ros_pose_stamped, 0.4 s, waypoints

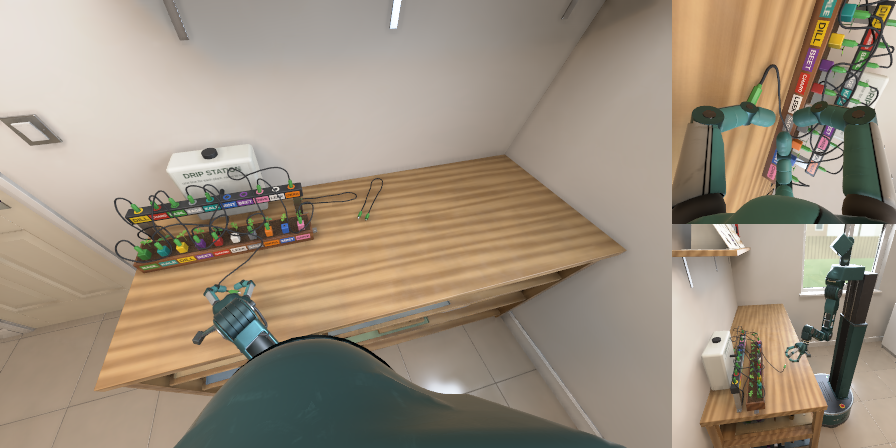R 448 221 70, 84 27 -47, 52 -21 83, 24, tips 0 -20 136, 17 10 136, -18 10 136. Base. Camera 104 -19 709, 62 -15 -77, -24 -97 0
pose: {position: {x: 0.4479, y: 0.2207, z: 0.0705}, orientation: {x: 0.622, y: 0.588, z: 0.465, w: 0.225}}
gripper: {position: 0.0236}
thumb: {thumb_x: 0.0000, thumb_y: -0.0199, thumb_z: 0.1364}
index: {index_x: 0.0174, index_y: 0.0101, index_z: 0.1362}
middle: {middle_x: -0.0175, middle_y: 0.0101, middle_z: 0.1362}
base: {forward: 0.0000, left: 0.0000, turn_left: 0.000}

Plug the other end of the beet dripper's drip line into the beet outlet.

pose: {position: {x: 0.4523, y: 0.2250, z: 0.0631}, orientation: {x: 0.808, y: 0.394, z: 0.408, w: 0.160}}
gripper: {position: 0.0238}
thumb: {thumb_x: 0.0000, thumb_y: -0.0200, thumb_z: 0.1365}
index: {index_x: 0.0172, index_y: 0.0104, index_z: 0.1360}
middle: {middle_x: -0.0178, middle_y: 0.0101, middle_z: 0.1360}
